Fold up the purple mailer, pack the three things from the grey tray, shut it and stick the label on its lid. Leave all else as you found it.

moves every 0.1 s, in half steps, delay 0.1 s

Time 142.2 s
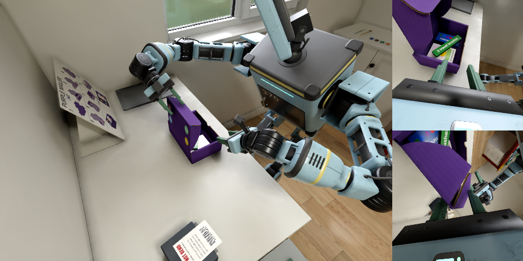C547 R481628403564556447577453543047e485612496 L525648388452558567581500558046e617623315

L474516559500486500500
L483510537500490500500
L491506516
hold
hold
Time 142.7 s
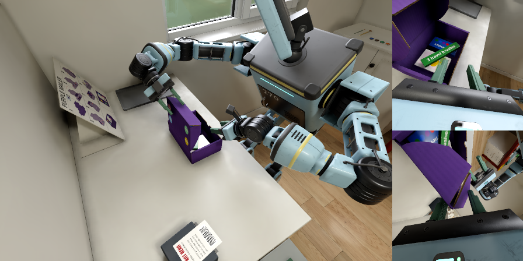C547 R481628403564556447577453543047e485612496 L520651400446558562575500566046e610620317

hold
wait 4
L494506498502498500460
L492512498502498500460
L494518500500500500462
L496522500
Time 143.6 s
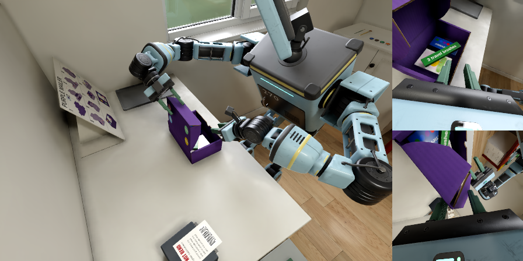C547 R481628403564556447577453543047e485612496 L519652400446557562575499566024e610621317

L498526500
L500528500
L502520498
L502522498
hold
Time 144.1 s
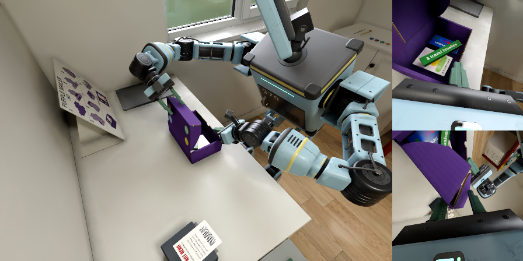C547 R481628403563556447577453543047e485612496 L519656400445556562575501566000e610623317

hold
R502508502496500508500
R506510504493498516500
R512512508489498520500
R516516509487498527500
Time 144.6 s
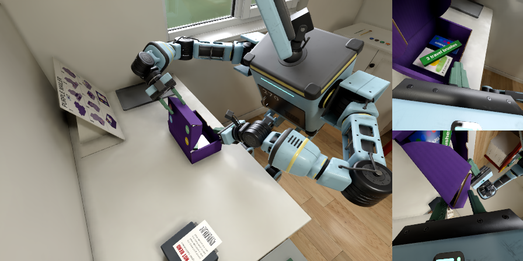C547 R482628403561558445579458544048e485612499 L519656400445555562575501566000e610624317

R527524515480500539500
R535530521474500549500
R539540524470500553500
R535546523470500555500e522512589
R531548519470500555500e523510577 Le494496502
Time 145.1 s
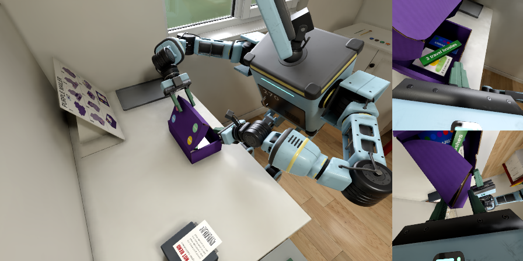C547 R493634409535563431588503548048e488615522 L519656400445555562575501566000e610624317

R525548517472498551500e523516563
R519544513476498545500e520518549
R512540509480500539500e518512541
R508536508481500535500e515514531
R508536506481500533500e513518527
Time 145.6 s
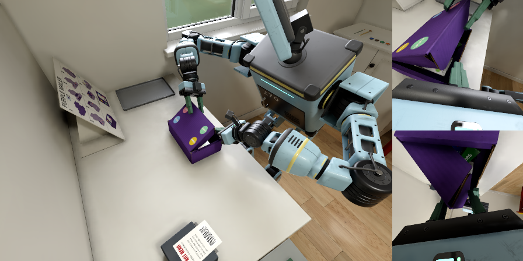C547 R499644412512557418578545543047e492618533 L519656400445555562575501566000e610623317

R506532504485500527500
R502524502491500520500
R498514500494500512500
R496506500498500504500
hold
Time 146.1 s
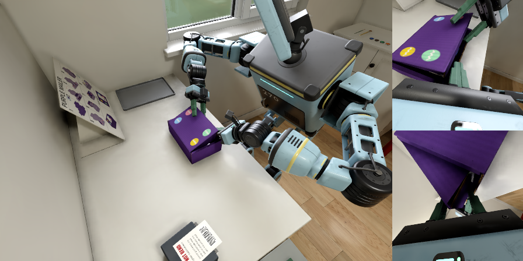C547 R501650414501548412566566536047e495622538 L519656400445555562575501566000e610623317

hold
hold
hold
hold
R496502500509500488500 L500508498
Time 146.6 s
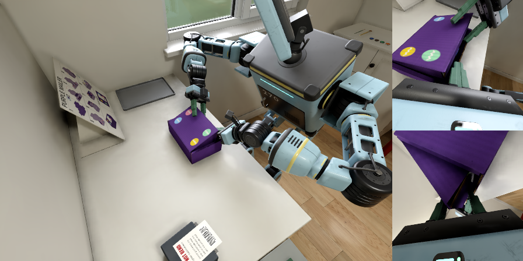C547 R501650414501548412566566536047e495622538 L519656400445555562575501566000e610623317

R498502500517500473500 L504494496
R500500502519502467500 L519478485
R504500504519500467500 L537464470500502500500
R508500504519500471500 L542468454498514500500
R508504504515500473500 L538478442498530498500e544540488
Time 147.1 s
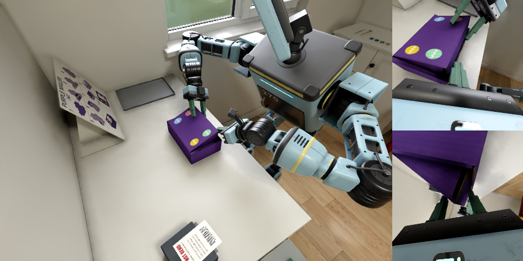C547 R502650414514558420580542544047e493620534 L524651395447557563576500565000e618622315

R508508504515500475500 L532482439500534498500e532556495
R508514504517500471500 L523480435502524500500
R508518504517500471500 L512480441
R504514504511500482500 L505488464
hold
